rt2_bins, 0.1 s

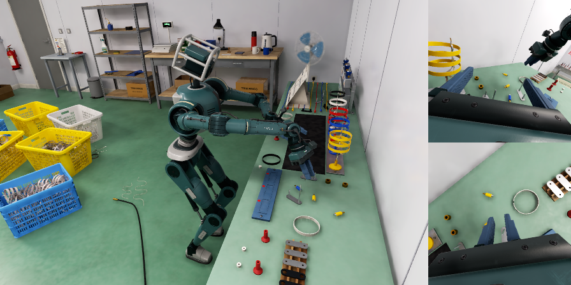R 664 -327 178, 45 -20 -87, -42 -91 0, 22. L 579 -31 212, 76 -65 -9, -65 -76 1, 110. Base. Camera 651 -1379 887, -32 82 -47, 94 34 -6

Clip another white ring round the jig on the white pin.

0 125 112 118 128 128 124 203 128 128 128 128 128 128 0 128 128 128
